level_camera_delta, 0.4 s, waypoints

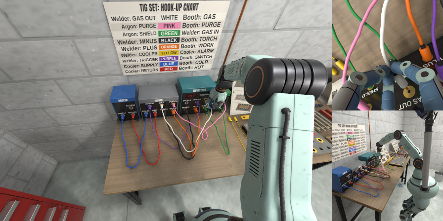R 299 545 558, 0 100 9, -57 -8 82, 2, tips 0 -5 148, 13 7 147, -5 4 149. Base. Head -8 46. Camera 685, 0 72 69, 100 0 0

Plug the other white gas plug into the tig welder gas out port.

R500500510500499500498t500508496i492495496m512492493
